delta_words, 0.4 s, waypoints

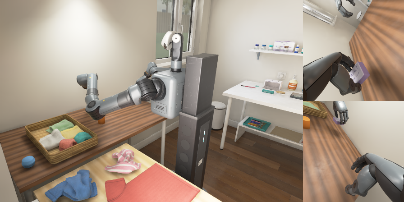R -79 492 1531, 6 100 -3, -96 7 28, 50, tips 17 14 124, 27 80 125, 6 80 125, -16 80 121. L -458 511 1370, -37 90 25, -55 1 -84, 46, tips 17 -16 124, 26 -78 124, 6 -79 124, -15 -72 121. Base. Camera 1378, 1 36 93, 100 -2 0

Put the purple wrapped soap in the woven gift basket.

R right 0 tipaway 0 open 1t500500500i500500500m500500500r500499500 L left 9 up 22 near 109 ccw 26 close 15t501493499i499505499m500502500r500500500
